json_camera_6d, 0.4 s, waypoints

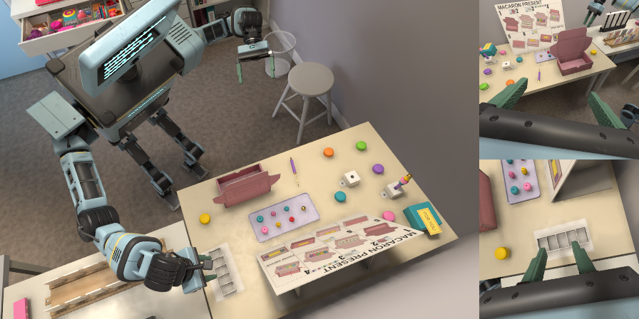R -92 333 838, 46 28 84, 35 81 -47, 46. L 63 -304 1018, 10 99 3, -95 8 29, 110. Base. Camera 1752, -6 -48 -87
{"right": {"position": [-0.092, 0.333, 0.838], "rotation": [0.812, -0.515, -0.274, 0.354, 0.809, -0.470], "gripper": 0.046}, "left": {"position": [0.063, -0.304, 1.018], "rotation": [-0.285, 0.060, -0.957, -0.954, 0.084, 0.289], "gripper": 0.110}, "base": [0.000, 0.000, 0.000]}

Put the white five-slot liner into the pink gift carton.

{"right": {"position": [-0.092, 0.332, 0.838], "rotation": [0.808, -0.521, -0.275, 0.358, 0.805, -0.474], "gripper": 0.046}, "left": {"position": [0.063, -0.305, 1.018], "rotation": [-0.285, 0.059, -0.957, -0.954, 0.084, 0.289], "gripper": 0.110}, "base": [0.006, -0.015, 0.019]}
